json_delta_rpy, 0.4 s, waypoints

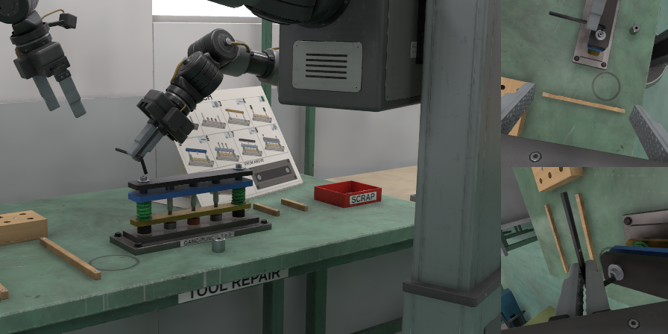R 520 91 1043, 25 65 -72, -22 -68 -69, 5. L 560 233 1144, -12 -39 -91, -95 31 0, 110. Base. Camera -500 1135 1293, 57 -80 -19, -81 -58 1

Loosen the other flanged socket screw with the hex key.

{"right": {"position": {"x": 3.0, "y": 6.5, "z": -4.9}, "rotation": {"roll": 0.0, "pitch": -0.1, "yaw": 0.0}, "grip": 0.00}, "left": {"position": {"x": -0.2, "y": 0.4, "z": 0.0}}, "base": {"forward": -0.1, "left": 0.0, "turn_left": 0.0}}
